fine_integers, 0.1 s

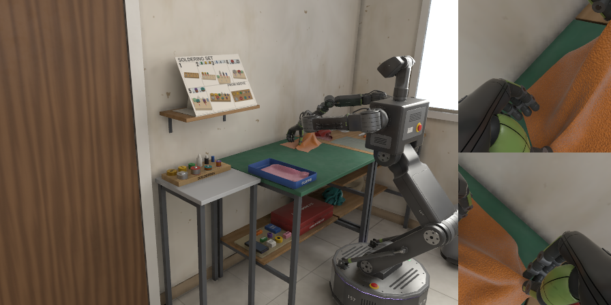R 670 -156 98, 0 -1 -100, 98 17 -1, 0, tips 15 37 125, 22 51 126, 4 51 127, -13 47 122, -28 49 110. L 659 11 39, 5 1 -100, -99 14 -4, 52, tips 14 -13 125, 21 -80 126, 4 -80 125, -13 -81 122, -27 -83 110. Base. Camera -853 1781 711, 74 -59 -31, -62 -78 0
66955,-15626,9787,20156,24040,-201,0,1545,3727,12498,2210,5089,12572,402,5116,12674,-1261,4654,12180,-2809,4899,10967,65932,1079,3946,-20315,23437,-365,5205,1438,-1283,12470,2100,-7986,12552,428,-7989,12522,-1259,-8099,12196,-2718,-8275,10958,0,0,0

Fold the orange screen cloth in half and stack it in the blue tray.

66958,-15632,9792,20157,24040,-204,0,1690,5788,11731,2016,3960,12104,459,4354,12307,-1261,4647,12180,-2788,4985,10963,65804,1043,3631,-20368,23476,-239,5198,1409,-1268,12465,2088,-7929,12577,429,-8000,12522,-1256,-8068,12198,-2701,-8201,10954,-4,2,2
